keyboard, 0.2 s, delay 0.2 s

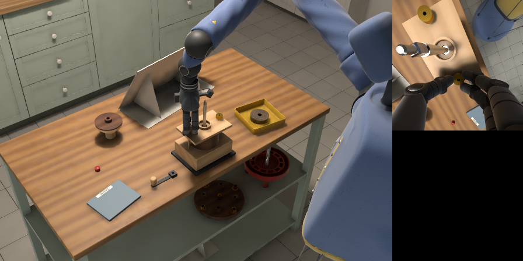R -13 1099 1320, -1 100 0, 16 1 -99, 14, tips 0 -20 176, 15 18 177, -15 16 177. Camera 2122, 1 64 76, 100 -1 0

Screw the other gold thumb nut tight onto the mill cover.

> s1 e16 x14 thumb 0 -4 2 index 0 2 1
